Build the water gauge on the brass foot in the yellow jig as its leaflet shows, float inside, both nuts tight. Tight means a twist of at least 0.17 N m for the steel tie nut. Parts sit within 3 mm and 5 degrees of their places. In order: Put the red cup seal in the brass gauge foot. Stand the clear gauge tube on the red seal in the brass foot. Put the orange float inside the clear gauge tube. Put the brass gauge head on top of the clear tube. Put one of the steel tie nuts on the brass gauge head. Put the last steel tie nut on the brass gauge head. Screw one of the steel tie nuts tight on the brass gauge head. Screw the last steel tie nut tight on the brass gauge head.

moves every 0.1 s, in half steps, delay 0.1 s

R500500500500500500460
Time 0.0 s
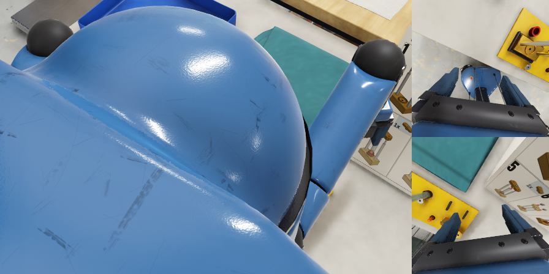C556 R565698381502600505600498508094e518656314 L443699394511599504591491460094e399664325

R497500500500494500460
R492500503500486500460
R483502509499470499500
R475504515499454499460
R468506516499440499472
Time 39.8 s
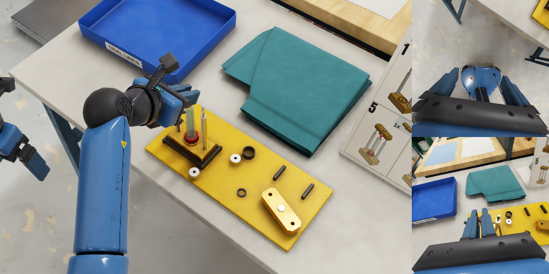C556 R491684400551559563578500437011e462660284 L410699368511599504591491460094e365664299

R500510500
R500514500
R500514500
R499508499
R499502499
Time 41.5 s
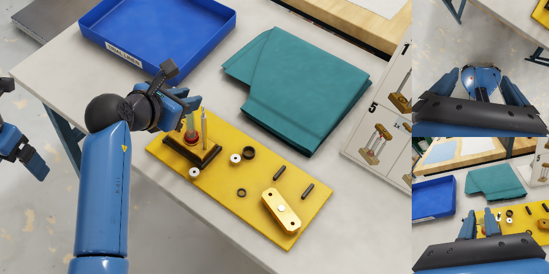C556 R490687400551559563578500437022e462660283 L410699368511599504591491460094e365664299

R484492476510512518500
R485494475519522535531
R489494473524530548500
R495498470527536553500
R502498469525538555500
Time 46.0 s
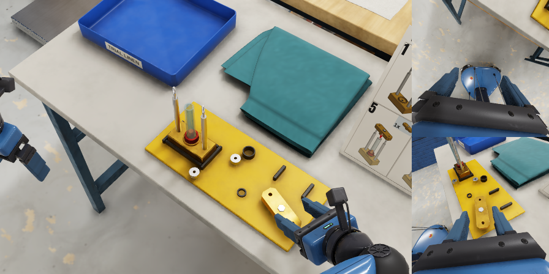C556 R537712350458559569585500552053e494657273 L410699368511599504591491460094e365664299

hold
hold
R495506509499500499496
R489512517
R484520526500500500500
R481528532500500500506
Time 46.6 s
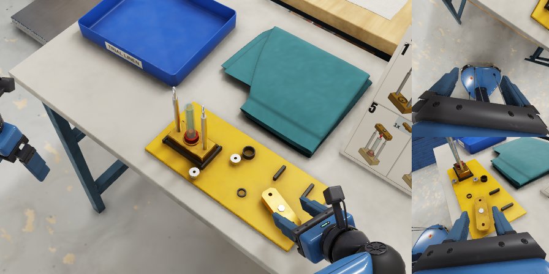C556 R536713352458560568585500552053e494657274 L410699368511599504591491460094e365664299

R484530526
R492526514
R496522507
R497518503
R499510501
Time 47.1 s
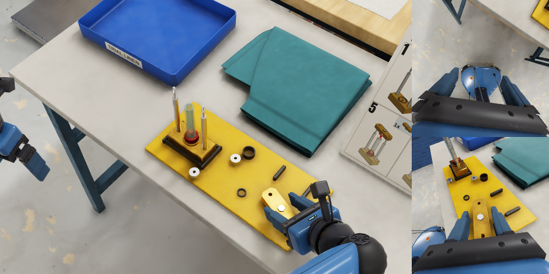C556 R533720358458560568585500552049e495656277 L410699368511599504591491460094e365664299

R500502500
hold
R500500500500500500473
hold
hold
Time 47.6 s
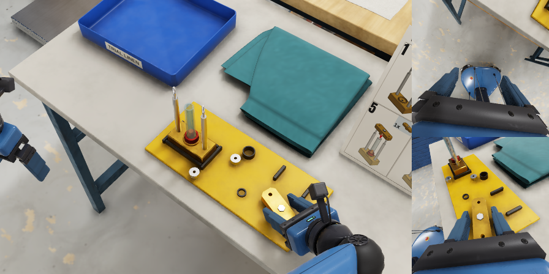C556 R533722358458560568585500552049e496655278 L410699368511599504591491460094e365664299

hold
hold
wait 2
R499504499
hold
hold
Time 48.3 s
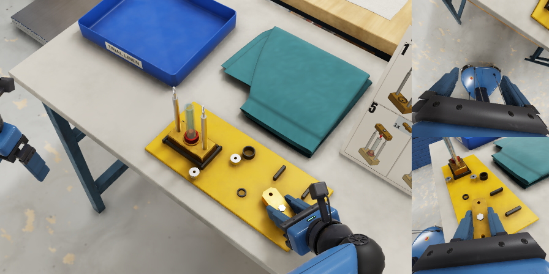C556 R533721358458560568585500552034e496655278 L410699368511599504591491460094e365664299

R499492499
R497476500
R485450507501494501500
R466434512503486500500
R447426521501482499500
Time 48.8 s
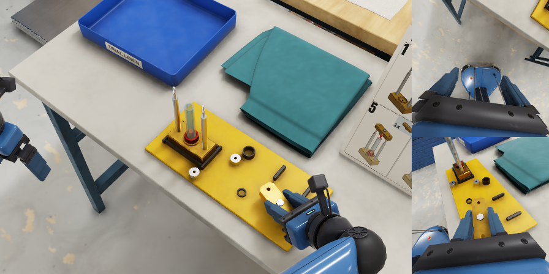C556 R530715359456560567583500555034e493657277 L410699368511599504591492460094e365664299

R431426529500482500500
R424430533500484500500
R422436533501484501500
R422436536501484501500
R422438536501486501500
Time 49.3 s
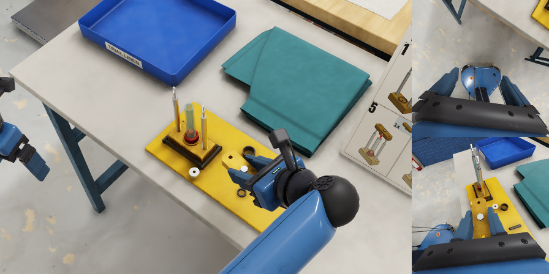C556 R511696368446560559574500568034e485659277 L410699368511599504591492460094e365664299

R420440534501486501500
R419440533501488501500
R427442533501488501500
R434450528500490500500
R452464521500492500500
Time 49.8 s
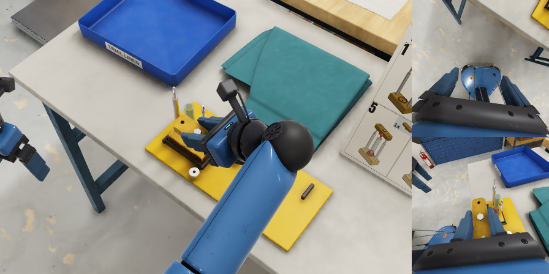C556 R490681377439560552565500576034e481659282 L410699368511599504591491460094e365664299

R472476512
R490486504501498501500
hold
hold
hold
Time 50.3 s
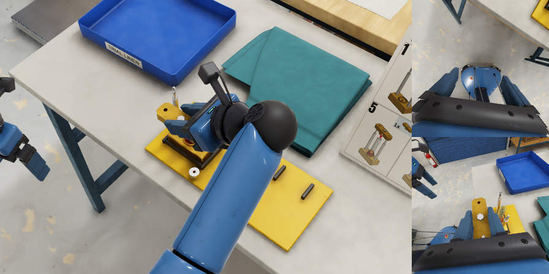C556 R485677380438560550563500578034e480658284 L410699368511599504591491460094e365664299

hold
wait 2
R500498511
R502498524
R504500540
R507502551
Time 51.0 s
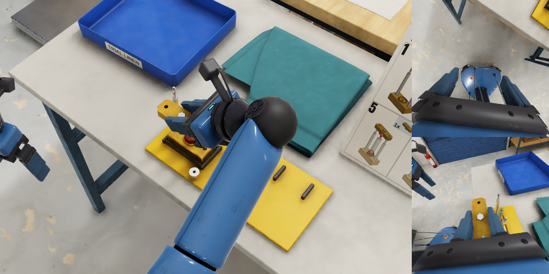C556 R485677383438560550563500578034e481657286 L410699368511599504591491460094e365664299

R507502556
R506500555
R505498544501502499500
R504498528
R502500513
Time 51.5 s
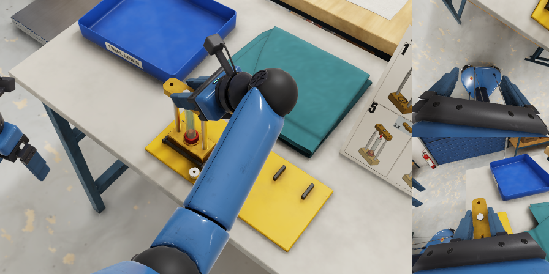C556 R487679397438560550563500578034e485651297 L410699368511599504591491460094e365664299

R501502501
R501504499
R501506499
R499506499
R499508499
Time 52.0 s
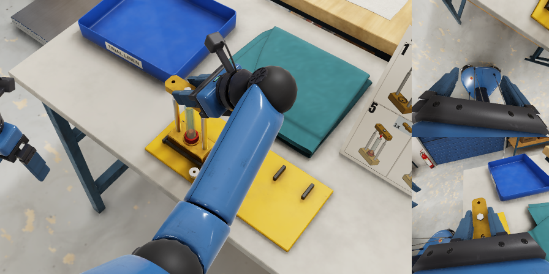C556 R487680399438560551563500578034e485650299 L410699368511599504591491460094e365664299

hold
hold
hold
hold
R501504499
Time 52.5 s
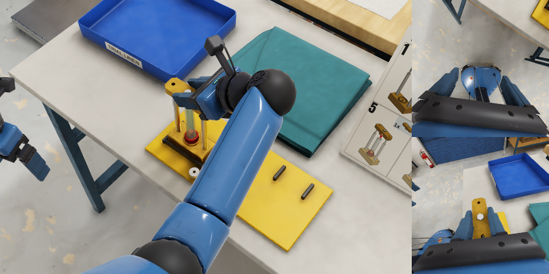C556 R487682399438560551563499578034e485651299 L410699368511599504591491460094e365664299

R501512499
R500518497
R499522499
R499520499
R499514499
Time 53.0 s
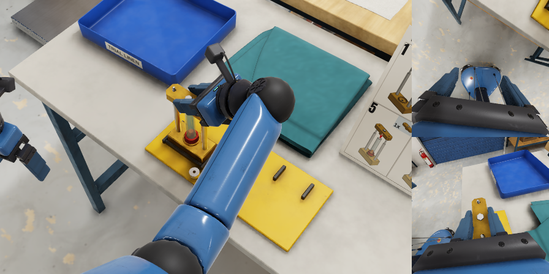C556 R487687399438560550563500578034e485651299 L410699368511599504591491460094e365664299

R501506499
hold
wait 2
R499500499500500500514
R499500499500500500510
hold
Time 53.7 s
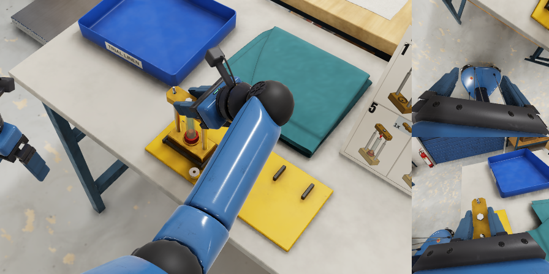C556 R487688399438560551563499578034e485651299 L410699368511599504591491460094e365664299

hold
R500498500
hold
hold
hold
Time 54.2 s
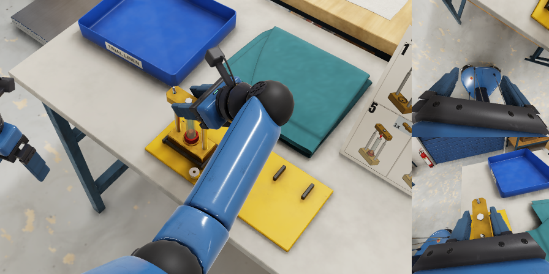C556 R487688399438560551563499578044e485651299 L410699368511599504591491460094e365664299

R500486500
R500474497501498499500
R500468494510488484500
R501466490519476468497
R504470484527468460507
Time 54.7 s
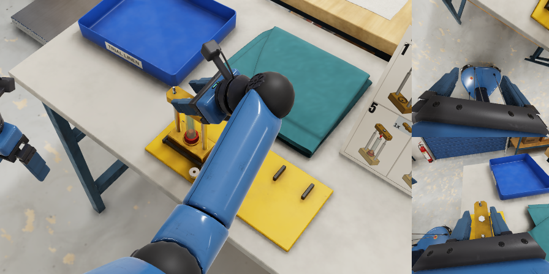C556 R487683398440563550558490581044e485651298 L410699368511599504591491460094e365664299

R505478477530464454500
R506486473531460453500
R506490473531458453500
R508496474530458454500
R508500477529456453500
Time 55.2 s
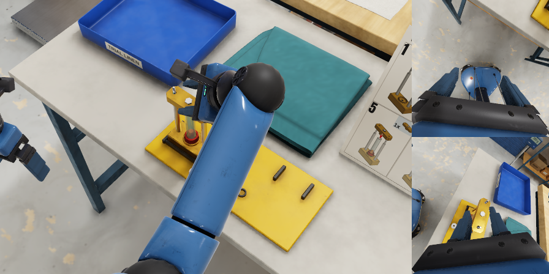C556 R489678391454573550507446584041e481655292 L410699368511599504591491460094e365664299

R508504477527456451500
R509508479526456453500
R509510481526454453500
R511510483526452453500
R512512484523454453500
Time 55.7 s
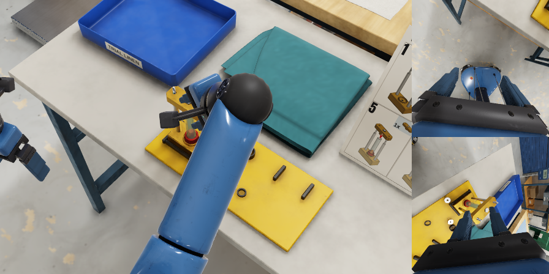C556 R491680386466578552452438562041e478657288 L410699368511599504591491460094e365664299

R511514486520454453500
R511516488520452453500
R511516488519452451500
R512518490517454450500
R514518491517452450500
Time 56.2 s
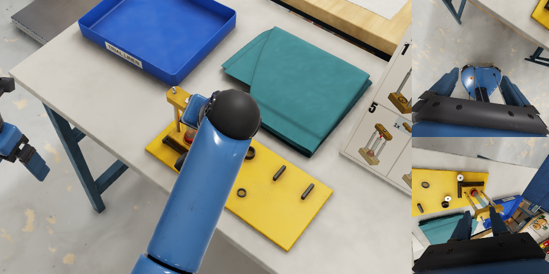C556 R495684382479581554409463520041e475660282 L410699368511599504591491460094e365664299

R514518491514452450500
R513518493514452450500
R511520494512452450500
R513522495510454449500
R513522495509454447500
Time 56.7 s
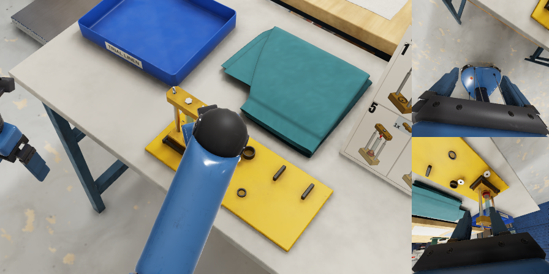C556 R498690380492581558404509473041e471662276 L410699368511599504591491460094e365664299

R513520495507454449500
R513522498506454448500
R511522500504454446500
R511522500502454446500
R514522500502454446500
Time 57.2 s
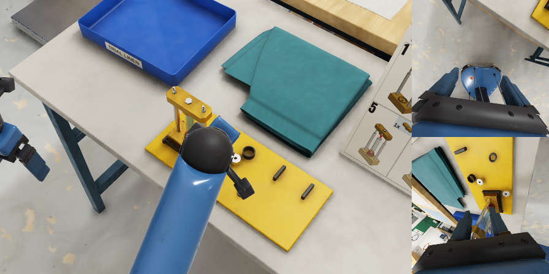C556 R502696380506579561441552439041e468663271 L410699368511599504591491460094e365664299

R513524501500454445500
R510524501499456443500
R511524503497458445500
R511524503496458444500
R513524504493460444500
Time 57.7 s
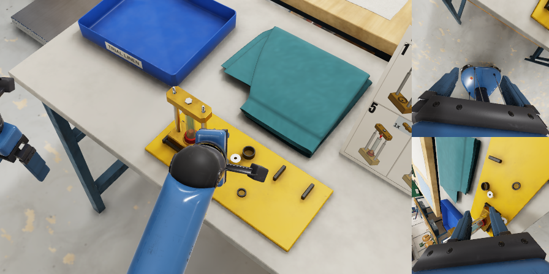C556 R505702380519573565503566425041e466664267 L410699368511599504591491460094e365664299

R511524505493460444500
R510524507492460442500
R510524507490462441500
R512522508487464441500
R510522510487466441500
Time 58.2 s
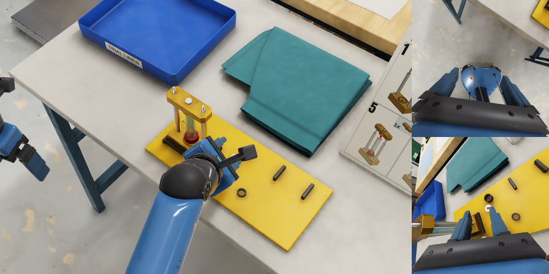C556 R508709382533565569562540433041e465664266 L410699368511599504591491460094e365664299

R512520511487470444500
R509520511488474452500
R507516510492482468500
R504512507495492482500
R503506503
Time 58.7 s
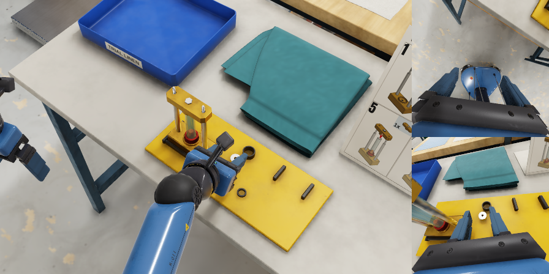C556 R511715385542556571585501448041e465664268 L410699368511599504591491460094e365664299

hold
hold
hold
hold
R503508506500500500496
R507516513
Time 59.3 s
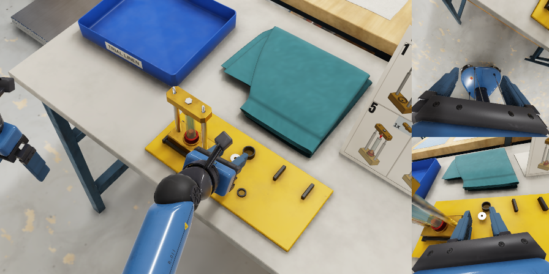C556 R511715385543556571585500448041e466664269 L410699368511599504591491460094e365664299

R512522517
R512528517499500501507
R509524514
R504518507
R501510501
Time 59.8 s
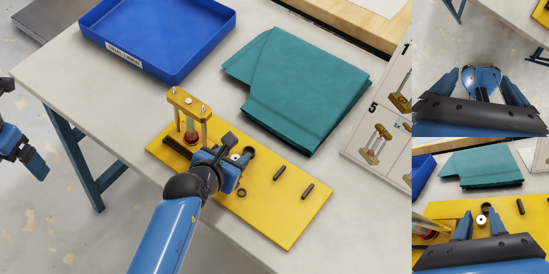C556 R514722390543557570586500448037e468662275 L410699368511599504591491460094e365664299

hold
hold
R499500499500500500473
R500500500
hold
hold
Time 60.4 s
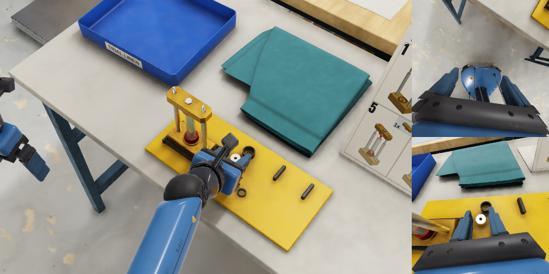C556 R514723390543557570586500448037e468662276 L410699368511599504591491460094e365664299

hold
hold
hold
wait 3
R500488500
R499474499
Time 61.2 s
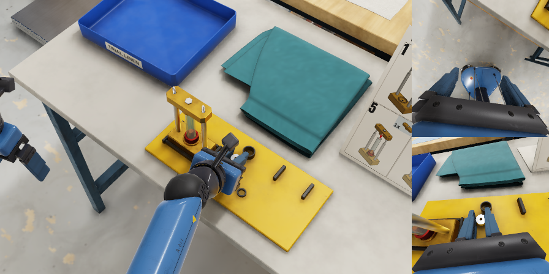C556 R514723390543557570585500448022e468662276 L410699368511599504591491460094e365664299

R494450492
R490430482501502499500
R482418469
R476414461500504500500
R472412462
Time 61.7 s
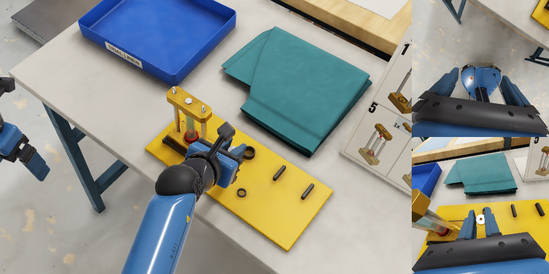C556 R511708386543556570585500447022e465664268 L410699368511599504591491460094e365664299

R467412468500504500500
R457416484500504500500
R451420503500504500500
R448432522500504500500
R450448535500504500500
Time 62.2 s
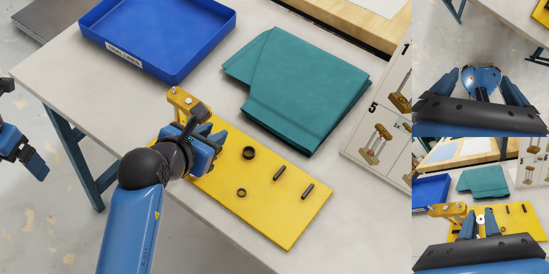C556 R501685379546557569583500445022e463664261 L410699368511599504591491460094e365664299

R463468533
R476480522500502500500
R490490510
hold
hold
